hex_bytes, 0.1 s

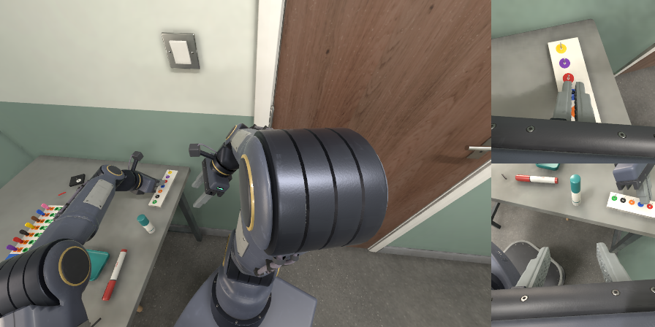R -142 476 313, -61 77 -15, -23 0 97, 60. L -343 619 463, 27 79 55, 90 0 -43, 4. Camera 659, 0 74 67, 100 0 0

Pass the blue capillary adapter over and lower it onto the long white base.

8008008008008008007437FF7FC7FF800800800DCF
